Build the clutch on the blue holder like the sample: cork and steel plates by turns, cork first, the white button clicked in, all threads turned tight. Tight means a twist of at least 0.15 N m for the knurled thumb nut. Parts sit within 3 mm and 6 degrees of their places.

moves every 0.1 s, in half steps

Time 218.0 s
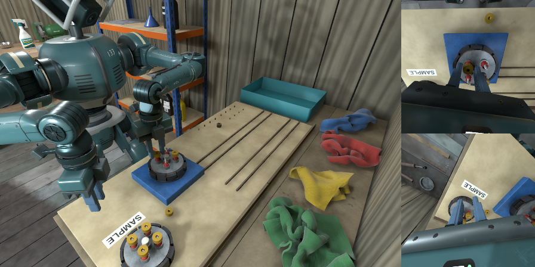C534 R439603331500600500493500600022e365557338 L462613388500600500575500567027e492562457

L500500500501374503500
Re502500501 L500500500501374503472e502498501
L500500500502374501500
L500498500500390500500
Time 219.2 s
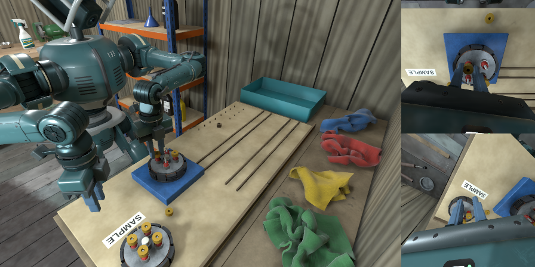C534 R439603331500600500493500600022e365557338 L462614388500600501587500549022e492562457

L500498500498626499500e502500504
Re503504499 L500498500497626501500
L500498500498626499500
L500498500498626499500e500498500
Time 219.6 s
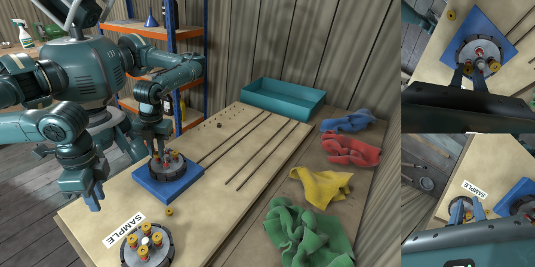C534 R439603331500600500493500600022e365557338 L462614388499600500593501463021e492563457

L500498500498626499500
L500498500498626499500
L500498500497626498500
L500498500497628498500e503496502
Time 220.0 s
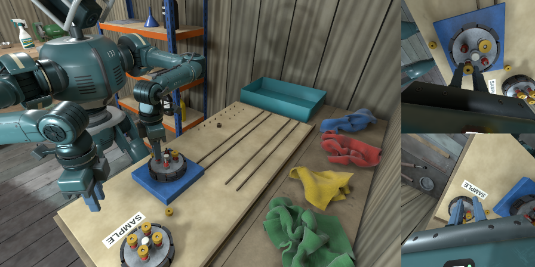C534 R439603331500600500493500600022e365557338 L462614388499600501529501404021e492563457

L500498500497626498500
L500498500498626499500
L500498500498626499500
L500498500497626498500e503496502
